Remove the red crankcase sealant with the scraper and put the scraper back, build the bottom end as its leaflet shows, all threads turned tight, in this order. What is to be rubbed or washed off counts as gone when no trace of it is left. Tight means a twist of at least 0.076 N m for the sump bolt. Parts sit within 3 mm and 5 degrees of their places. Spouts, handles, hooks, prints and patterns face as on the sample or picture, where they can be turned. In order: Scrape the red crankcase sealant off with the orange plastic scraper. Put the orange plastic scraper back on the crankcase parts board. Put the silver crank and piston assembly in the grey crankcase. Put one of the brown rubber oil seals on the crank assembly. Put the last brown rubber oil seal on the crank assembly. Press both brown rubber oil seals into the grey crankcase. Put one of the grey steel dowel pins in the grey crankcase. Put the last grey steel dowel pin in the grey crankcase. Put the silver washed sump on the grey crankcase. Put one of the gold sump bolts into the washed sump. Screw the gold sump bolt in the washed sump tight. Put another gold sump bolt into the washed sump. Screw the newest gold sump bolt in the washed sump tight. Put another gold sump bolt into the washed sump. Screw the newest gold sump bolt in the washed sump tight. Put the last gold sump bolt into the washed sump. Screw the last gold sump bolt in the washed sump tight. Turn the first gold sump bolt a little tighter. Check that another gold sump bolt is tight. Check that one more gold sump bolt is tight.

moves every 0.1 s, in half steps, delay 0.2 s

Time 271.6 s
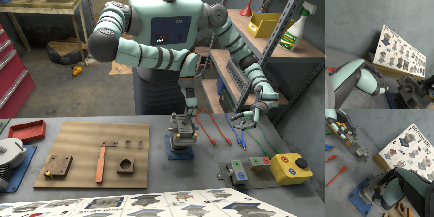C547 R532631368500600501490501400002t515528590i515549592m506537556e467561371 L576632359404526490490500600012t513478604i513444605m505463562e619623460

R497498501502430501500t500497500i500503500
R496498500500400500500t500497500i500503500e401550484
R497498501499386497500t500499500i500503500
R500496500501382498500i500503499m500500501
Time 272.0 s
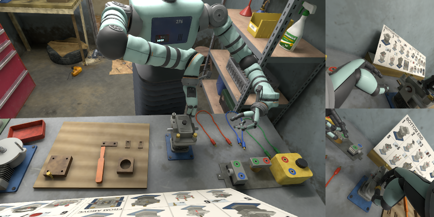C547 R532631368499600501518501402005t515527590i516552593m506537557e456567369 L576632359404526490490500600012t513478604i513444605m505463562e619623460

R500496500500384500500t500499500i499501499m500500503
R500498500499390497500m500500504
R500496500500396496500t500499501
R503494499501400498500
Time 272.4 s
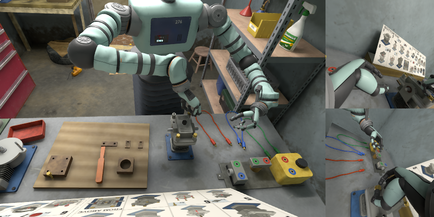C547 R532631368498600500591502460008t515525589i515555592m506536560e439572370 L576632359404526490490500600012t513478604i513444605m505463562e619623460

R503496499501402498500i500499500m499500501e512546500
R502496501502406497500t499504500i500495500
R501496503501414498500
R500496504501466498500t500504500i501495500
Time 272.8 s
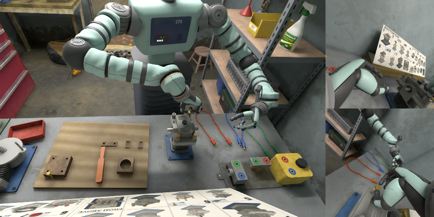C547 R533631368499600500597501523008t515525590i515554592m505536562e440579370 L576632359404526490490500600012t513478604i513444605m505463562e619623460

R498498503500534500500i501495500
R496498503497578501500t500497500i500495500
R496498503498596499500t500499499i500497498
R496498503500600500500t501504498i501494496m500500498
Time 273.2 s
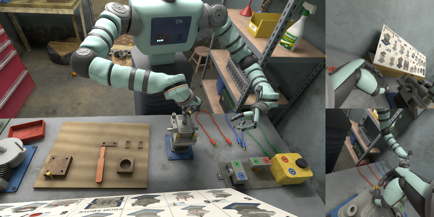C547 R533631368499600500598501520002t514528591i515549593m505536562e439577370 L576632359404526491490500600012t513478604i513444605m505463562e619623460

R494498503500600500500t501509496i502491494m501500497
R495498502498604499500i502490494
R496496503498610499500m500500497
R497496505498616499500m500500497
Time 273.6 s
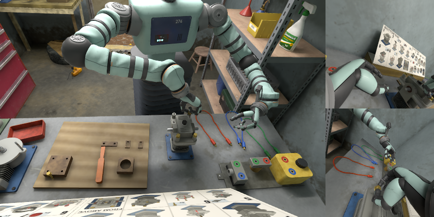C547 R532631368499600501584501446002t515528589i515549592m506536559e441571370 L576632359404526490490500600012t513478604i513444605m505463562e619623460

R497496505498618499500
R498496503497614501500t500504498i501493496
R500496504496600503500t500501499i500498499m500500501
R500496504496580503500t500499500i500501500
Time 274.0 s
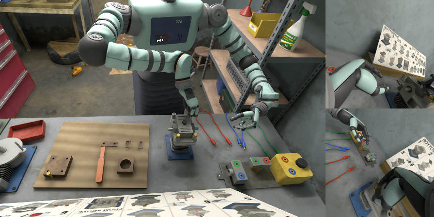C547 R532631368501600501523501403002t515529589i515549592m505536557e460565370 L576632359404526490490500600012t513478604i513444605m505463562e619623460

R498496503499546502500i500502500
Rt501497501i500502500m500500501
Rt500497501i500503500
Rt500498500
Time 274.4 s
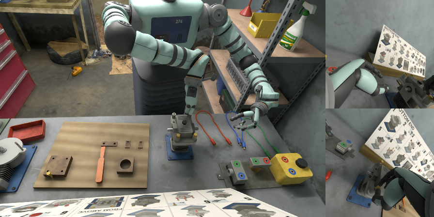C547 R532631368500600500475500403004t515527589i515551592m505536558e471559373 L576632359404526490490500600012t513478604i513444605m505463562e619623460

R497498501500494500500i500503500m500500501
R497498501500464500500m500500503
R497498501500432500500t500499501
R496498500501410498500i500500499m500500503
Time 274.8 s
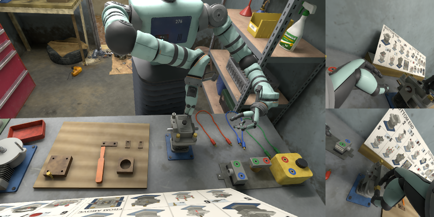C547 R532631368500600500481500402007t515525589i515554592m505536559e468561372 L576632359404526490490500600012t513478604i513444605m505463562e619623460

R497498501501396498500
R498496499499390497500
R500496500499390497500
R499498502500390500500
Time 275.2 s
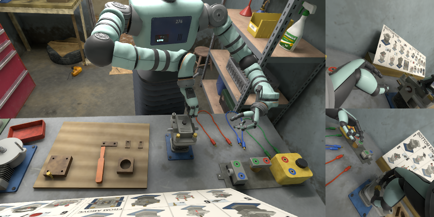C547 R532631368499600501558501419008t515525590i515554591m505536562e447572369 L576632359404526490490500600012t513478604i513444605m505463562e619623460

R499498502500392500500
R500496500501398498500
R503496499504400497500
R504496500504408497500
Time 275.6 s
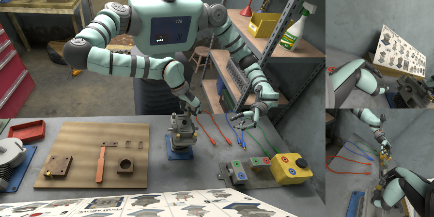C547 R532631368498600499597502477008t515524590i515554591m505536562e438573371 L576632359404526490490500600012t513478604i513444605m505463562e619623460

R503496502502418497500t500502500i500499500
R500496504499446497500t500505500i500495500
hold
R498498503500496500500i500495500
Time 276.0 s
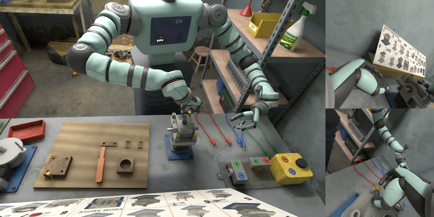C547 R533631368500600500591500542006t515526590i515553591m505536562e442579370 L576632359404526490490500600012t513478604i513444605m505463562e619623460

Rt500497500i501495500
Rt500499499i500498499
Rt501508495i502491495m500500499
Rt502517490i503485489m500500497
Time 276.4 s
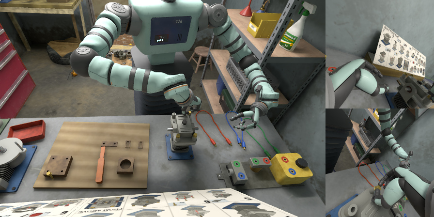C547 R533631368500600500590500544003t515526591i515549592m505536562e442579370 L576632359404526490490500600012t513478604i513444605m505463562e619623460

Rt503520488i504482486
Rm500500497
Rt503521487i504480485m500500497
hold
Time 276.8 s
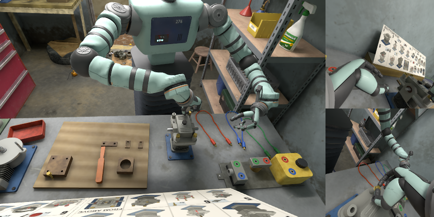C547 R533631368500600500590500544002t515528590i516548591m506536559e442579370 L576632359404526490490500600012t513478604i513444605m505463562e619623460

Rm500500497
R497498501500506500500
R497498501500516500500
R497498501500538500500m500500498
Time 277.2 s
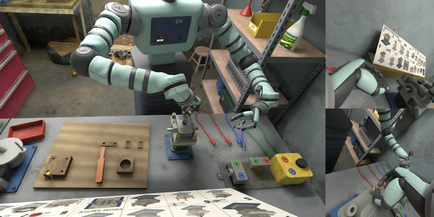C547 R533631368500600500590500543002t515528590i516548592m506536556e442579370 L576632359404526490490500600012t513478604i513444605m505463562e619623460

R496498500500560500500
R495498502498572499500
R495498502498574499500m500501499
R496498503500576500500
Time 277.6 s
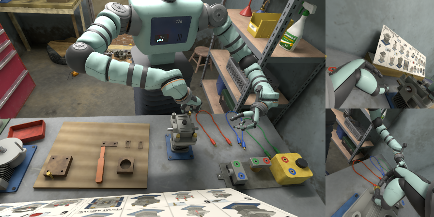C547 R533631368499600500599501510001t515528590i516548592m506536554e438573370 L576632359404526490490500600012t513478604i513444605m505463562e619623460

R496498503500576500500
R495498504501576498500
R495498504500576500500
R495498504500576500500
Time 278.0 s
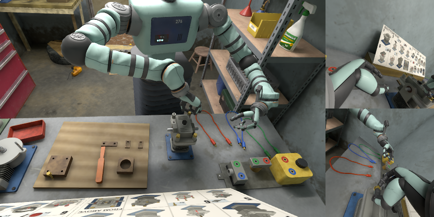C547 R532631368500600500586500449002t515528590i516549592m506537553e440569370 L576632359404526490490500600012t513478604i513444605m505463562e619623460

R495498504498576499500
R495498504498568499500
R495498504500556500500
R495498504500548500500
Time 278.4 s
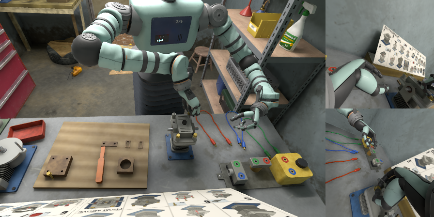C547 R532631368500600500552500414002t514529590i516549592m506537553e451567369 L576632359404526490490500600012t513478604i513444605m505463562e619623460

R494498503500544500500
R494498503500540500500
R494500503499532502500
R494500503499520502500
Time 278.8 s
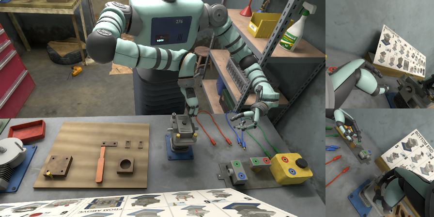C547 R532631368500600500519500402002t512528591i516549592m506537553e460564370 L577632359404526490490500600012t513478604i513444605m505463562e619623460

hold
hold
R495496502500500500500
hold
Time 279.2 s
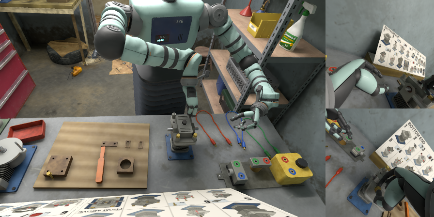C547 R533631368500600500508500400002t511528591i516549592m506537553e463563371 L576632359404526490490500600012t513478604i513444605m505463562e619623460

hold
Rt508521486i504479483m500501499
R496496503500500500500
hold
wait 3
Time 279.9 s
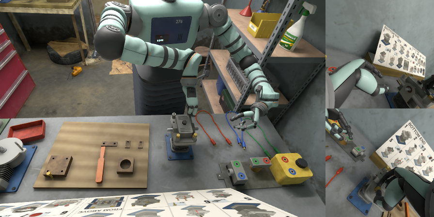C547 R533631368500600500509500400003t511528591i516549592m506538552e463563371 L576632359404526490490500600012t513478604i513444605m505463562e619623460

R496496503500500500500t509521485
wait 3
Rt507515492i502485490
Rt502504498i501496498
Rt500499500i500501500
Rt500498500
Rt500497500i500503500
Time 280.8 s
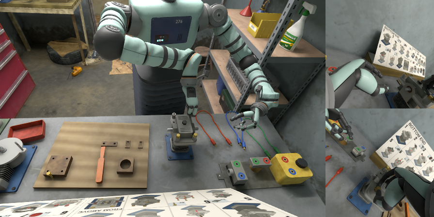C547 R532631368500600500509500400003t511528590i517549593m506538552e463563370 L576632359404526490490500600012t513478604i513444605m505463562e619623460

Rt500496500i500503500
Rt501495500i499506500m500499502
Rt502497500i498504499m500498506
Rt502499500m500498506
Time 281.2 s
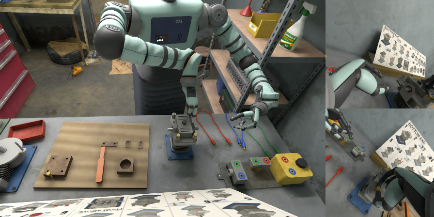C547 R532631368500600500508500400010t511523590i516554593m506538553e463563371 L576632359404526490490500600012t513478604i513444605m505463562e619623460

R499498502t502501500m500499506
Rm500500505
Rt501501500
hold
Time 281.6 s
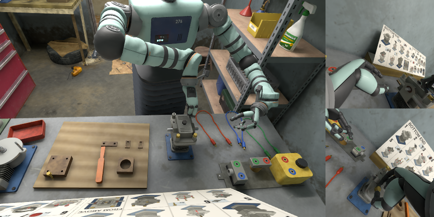C547 R533631368500600500508500400009t514524590i515555592m506536561e463563371 L576632359404526490490500600012t513478604i513444605m505463562e619623460

Rt501500500
hold
R497494501
R493490501500502500500
R487482499500504500500
R477470496501504498500
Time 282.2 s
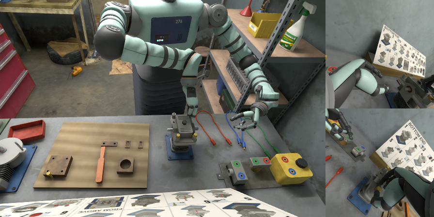C547 R532630368500600500508500400009t515524590i515555592m506536562e463562371 L576632359404526490490500600012t513478604i513444605m505463562e619623460

R461462487501504498500t500498500i500502500
R438460476500504500500
R418466466500506500500i500501500
R402476459500506500500
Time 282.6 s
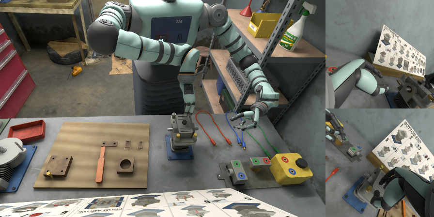C547 R526624366500600500505500400010t515523590i514556592m506536562e453557371 L576632359404526490490500600012t513478604i513444605m505463562e619623460

R392484456499506502500
R390490455499506502500
R390496455502506501500
R390500455502506501500
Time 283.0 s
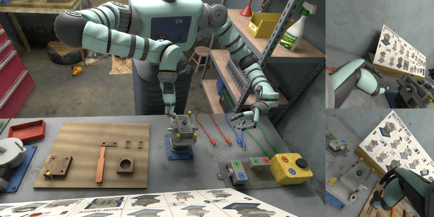C547 R505620356500600500501500400012t515522590i515557592m506536562e429556375 L576632359404526490490500600012t513478604i513444605m505463562e619623460

R391504453499506502500
R391506453499506502500
R390508455500506500500
R392510456498506499500
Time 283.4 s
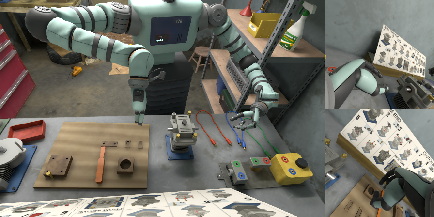C547 R477621344500600501496501400012t515522590i515557592m506536562e408557385 L576632359404526490490500600012t513478604i513444605m505463562e619623460

R393514454497508501500
R393516454499508502500
R394520457500506500500
R394524457500506500500
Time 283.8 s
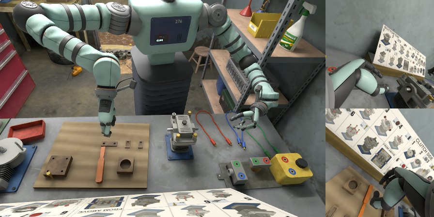C547 R453625333500600500491500400012t515522590i515557592m506536562e396558396 L576632359404526490490500600012t513478604i513444605m505463562e618623460

R396526456499506502500
R398532457499506502500
R402538459499506502500
R409544463497506501500e502516492
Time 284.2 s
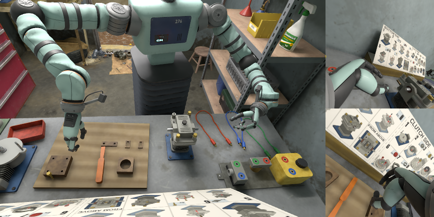C547 R433630324500600501487501401012t515522590i515557592m506536562e391560402 L576632359404526490490500600012t513478604i513444605m505463562e618623460

R420552467498506499500e510516483
R437556474500506500500e511530476
R453556481499506502500e514532476
R472552489e513534477 L501496503
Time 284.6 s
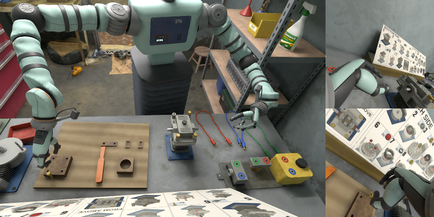C547 R412643315500600501482501402012t514522590i515557592m506536562e392564399 L576632359404526490490500600012t513478604i513444605m505463562e619623460

R487542495497504501500e511530481
R496530500
R500514500
R503504502500500500500
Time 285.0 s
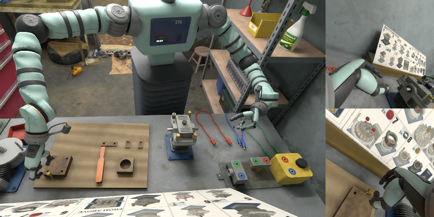C547 R407653313500600500479500402012t515522590i515557592m506536562e394569396 L576632359404526490490500600012t513478604i513444605m505463562e619624460

R503498504
hold
hold
hold
